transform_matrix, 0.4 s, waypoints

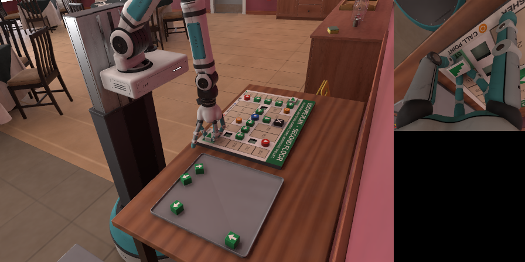R 372 71 33, 0 0 -100, 99 12 0, 32, tips 0 -24 147, 100 -32 140, 13 20 146, -14 20 146, -91 -29 145. Base. Camera 956 -676 689, -55 63 -55, 78 61 -9
matrix: -0.119 0.993 0.002 0.372 0.993 0.119 -0.004 0.071 -0.004 0.002 -1.000 0.033; gripper: 0.032; thumb: 0.000 -0.024 0.147; index: 0.100 -0.032 0.140; middle: 0.013 0.020 0.146; ring: -0.014 0.020 0.146; little: -0.091 -0.029 0.145
base: 0.000 0.000 0.000

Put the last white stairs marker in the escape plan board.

matrix: -0.118 0.993 0.002 0.372 0.993 0.118 -0.003 0.069 -0.004 0.002 -1.000 0.049; gripper: 0.043; thumb: 0.000 -0.030 0.147; index: 0.104 -0.033 0.137; middle: 0.018 0.025 0.146; ring: -0.017 0.024 0.147; little: -0.098 -0.031 0.141
